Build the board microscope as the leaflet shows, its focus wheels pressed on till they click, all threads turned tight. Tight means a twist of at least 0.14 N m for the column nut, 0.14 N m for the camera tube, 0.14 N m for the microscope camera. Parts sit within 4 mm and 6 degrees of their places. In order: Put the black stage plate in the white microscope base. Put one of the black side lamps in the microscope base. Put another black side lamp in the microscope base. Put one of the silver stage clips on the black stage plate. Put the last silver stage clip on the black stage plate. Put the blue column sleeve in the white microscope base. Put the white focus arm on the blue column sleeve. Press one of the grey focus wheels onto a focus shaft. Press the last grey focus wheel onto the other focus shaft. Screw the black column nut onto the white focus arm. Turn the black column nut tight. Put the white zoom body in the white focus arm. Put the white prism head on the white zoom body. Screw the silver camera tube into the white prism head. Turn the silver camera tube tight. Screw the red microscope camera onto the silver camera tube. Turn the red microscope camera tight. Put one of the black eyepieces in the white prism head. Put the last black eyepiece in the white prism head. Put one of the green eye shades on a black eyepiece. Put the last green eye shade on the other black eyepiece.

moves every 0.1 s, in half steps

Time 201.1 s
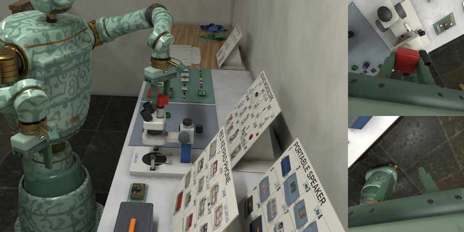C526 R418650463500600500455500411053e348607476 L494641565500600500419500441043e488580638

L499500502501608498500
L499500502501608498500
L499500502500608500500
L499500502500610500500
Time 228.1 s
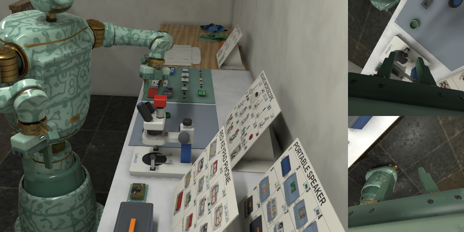C526 R418650463500600500455500411053e348607476 L485658605488598482588519543046e491618685

L525566580533444535500
L526566578536446532500
L528566577538446529500
L526566576541446526500
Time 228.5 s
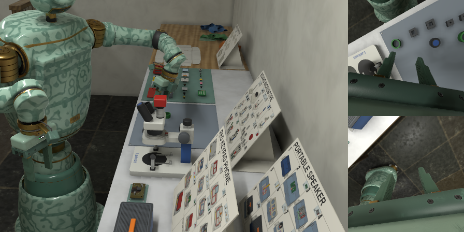C526 R418650463500600500455500411053e348607476 L491673622468595500557519580046e489619692

L526566576542450521500
L526568576540456517500
L522562565531468512500
L516552549518482507500
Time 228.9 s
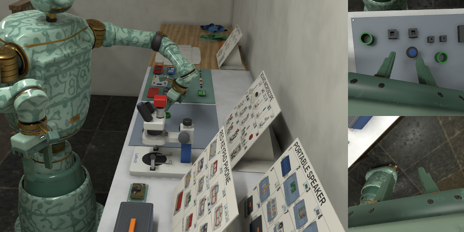C526 R419650463500600500455500411053e348607476 L496687637454588512530502595046e488621692

L510534532507494501500
L504516514
hold
hold
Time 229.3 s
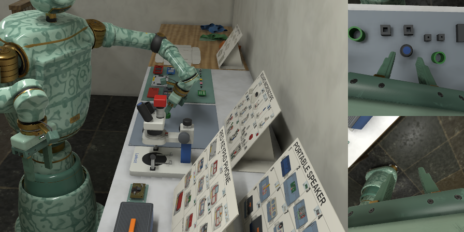C526 R418650463500600500455500411053e348607476 L497690640454588513529500596046e487623693

hold
L500498500
hold
L500498500
hold
L500498500
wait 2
L493508502
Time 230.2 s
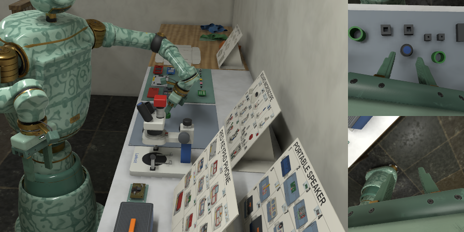C526 R418650463500600500455500411053e348607476 L497690640455588513529500596046e487623693

L486520504
L481532505
L479536506
L483530505
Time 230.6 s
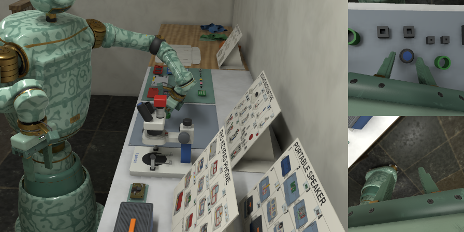C526 R418650463500600500455500411053e348607476 L493697641454588513529500596046e486626694

L489520504
L493510502
L496504502
hold
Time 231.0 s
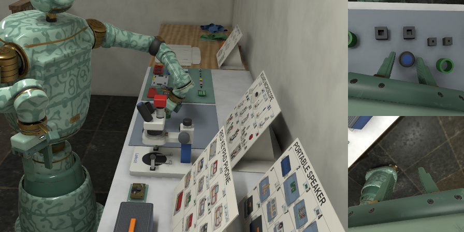C526 R418650463500600500455500411053e348607476 L492699641455588513529500596046e485627695

L500500500
L500500500500500500460
L500500500500500500460
L499500502500500500463
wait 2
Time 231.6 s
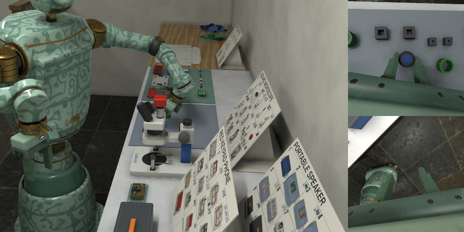C526 R418650463500600500455500411053e348607476 L492699641455588513529500596031e485628695

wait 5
L497478500501498498500
L497450497500496497500
L496420486499490492500
L495400475499482486500
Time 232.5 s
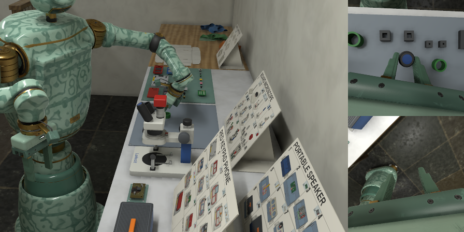C526 R419650463500600500455500411053e348607476 L492692641456589512526500596031e485623697

L489392457497476482500
L483390442495472481500
L478398428494470479500
L474406417491470480500
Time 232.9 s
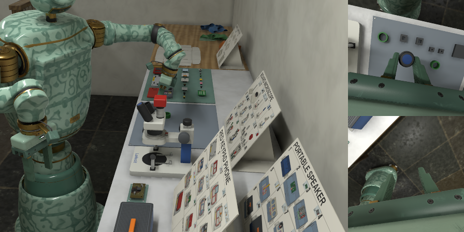C526 R418650463500600500455500411053e348607476 L489667628471596501505500600031e487612698

L471414406490470481500
L470422401490470481500
L469428395490468481500
L468434394488468483500
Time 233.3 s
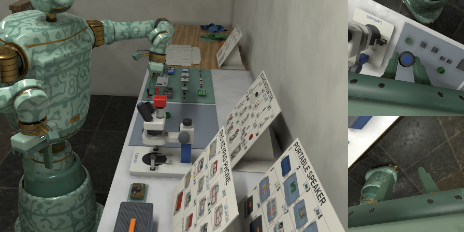C526 R418650463500600500455500411053e348607476 L483650607487599490483508598031e493603685

L469442389485470483500e518448411
L470448388484472485500
L475462397486476489500
L482478411489484491500
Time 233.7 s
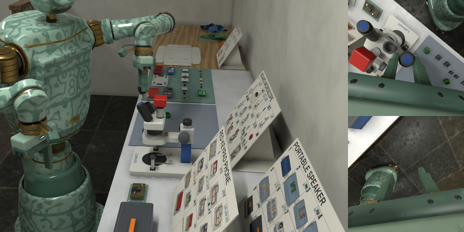C526 R418650463500600500455500411053e348607476 L476639584501598479464520591031e495593665

L495498437494490495500
L505512463
L507512482
hold
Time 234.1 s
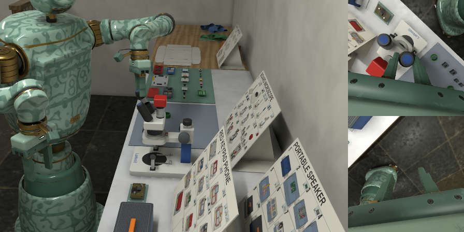C526 R419650463500600500455500411053e348607476 L476640574504597477461523589031e495593656

hold
L499500502
hold
L502504501
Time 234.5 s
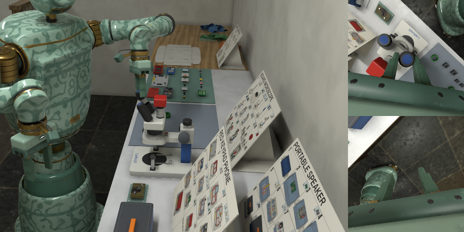C526 R418650463500600500455500411053e348607476 L476640574504597477461523589031e495593656

L504506501
L504506501498500499500
L504504501
L503504503
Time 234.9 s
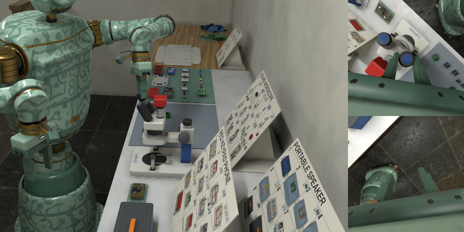C526 R418650463500600500455500411053e348607476 L477642574505597476461524589031e495594656

L502504501
hold
hold
hold
L504506501
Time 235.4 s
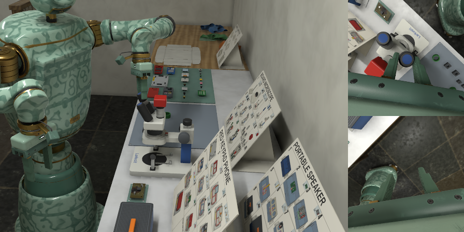C526 R418650463500600500455500411053e348607476 L478643574505597476461524589031e495595656

L507514501
L507516501
L507512501
L504508501
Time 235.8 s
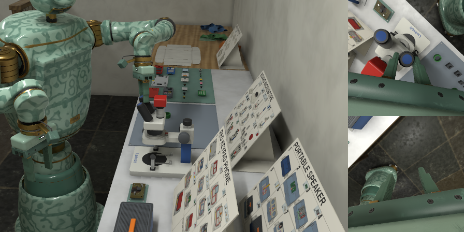C526 R418650463500600500455500411053e348607476 L479646574504597476461523589031e496597657

L503504500
hold
hold
hold
L500502500500500500512
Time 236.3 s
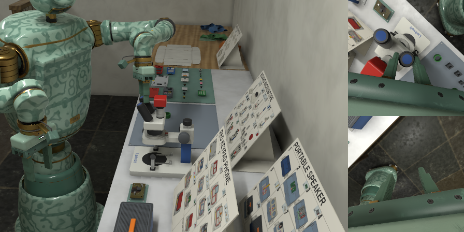C526 R418650463500600500455500411053e348607476 L479646574504597476461523589031e496598657

hold
hold
hold
L497490503
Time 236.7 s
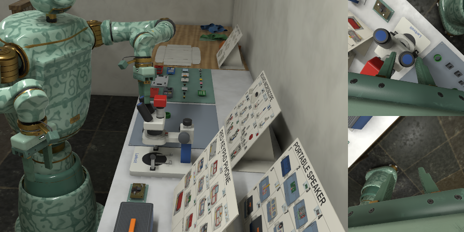C526 R418650463500600500455500411053e348607476 L479646574504597476461523589043e496598657

L498476506
L498460512
L498448519
L496456530497496503500
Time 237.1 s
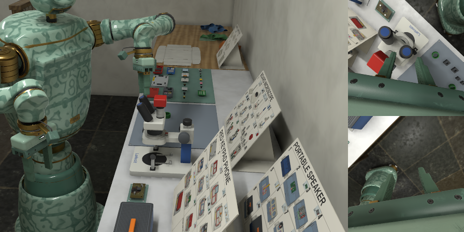C526 R418650463500600500455500411053e348607476 L479637577504597476461524589043e495593659

L497482544498492506500
L500516560495484509500
L504550571493472515500
L507574578489464520505
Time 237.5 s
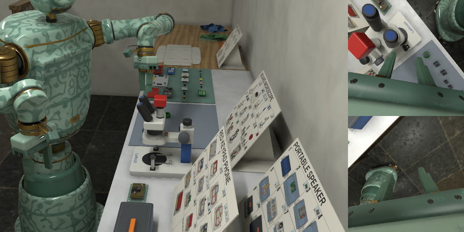C526 R418650463500600500455500411053e348607476 L480643590500596472445524580043e495596673

L505588576489462522500
L503596572491460524503
L503600567491460524500
L502604564491462526500
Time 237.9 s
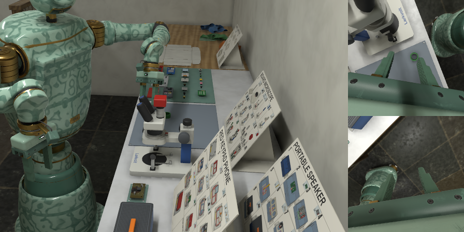C526 R418650463500600500455500411053e348607476 L481665605493593463420517558051e488611695

L502608558491462526500
L500608544493464525500
L498608532495466525500
L495596516498474519500
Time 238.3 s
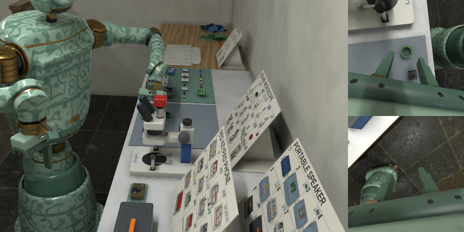C526 R418650463500600500455500411053e348607476 L480688614486589457406502534051e480621707

L493576499498486509500
L495550491499494504500
L497522495
hold
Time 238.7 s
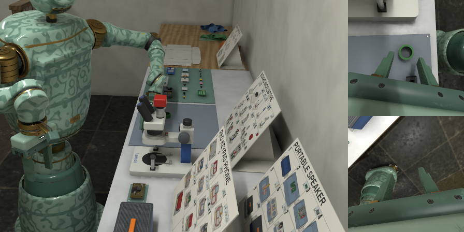C526 R419650463500600500455500411053e348607476 L479697613485588455405499530051e479626706

hold
hold
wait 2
L501498498
hold
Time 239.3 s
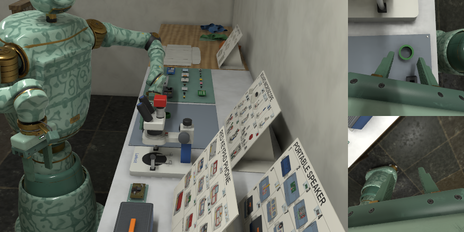C526 R418650463500600500455500411053e348607476 L480697613485588455405499530051e479626706

L500498500
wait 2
L498506496
L496516492
L494524488
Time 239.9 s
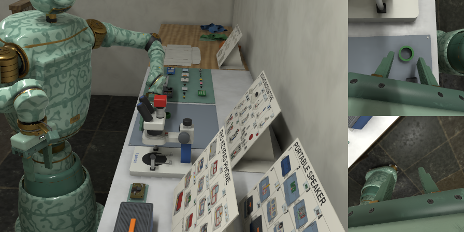C526 R418650463500600500455500411053e348607476 L479699612485588456405499530051e480627704

L494526488
L494524488
L496518492
L499510494
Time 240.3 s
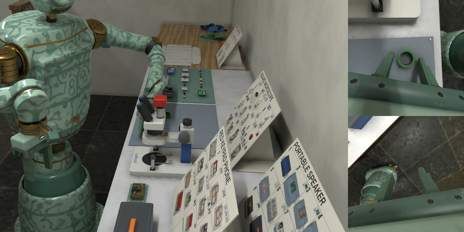C526 R418650463500600500455500411053e348607476 L478704609485588456405499530051e481630701

L498504499
L498502499
hold
hold
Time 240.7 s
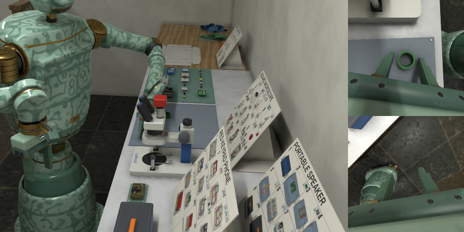C526 R418650463500600500455500411053e348607476 L478705609485588455405499530051e481631701

L499498502500500500460
L499498502500500500460
L500498500498500499460
L500500500498500499490
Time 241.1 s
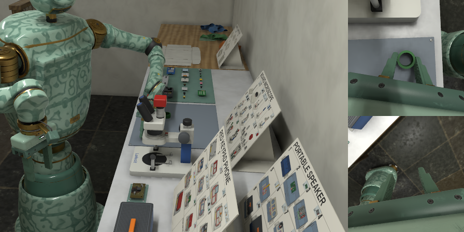C526 R418650463500600500455500411053e348607476 L478705609485588455405500530035e481631701

L500500500500500500490
L499500502500500500490
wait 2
L500500500
hold
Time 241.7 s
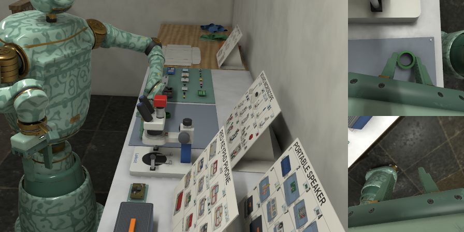C526 R418650463500600500455500411053e348607476 L478705609485588455405500530035e480631701

hold
L500476500
L500450500500500497500e505472507
L500422497501500493500
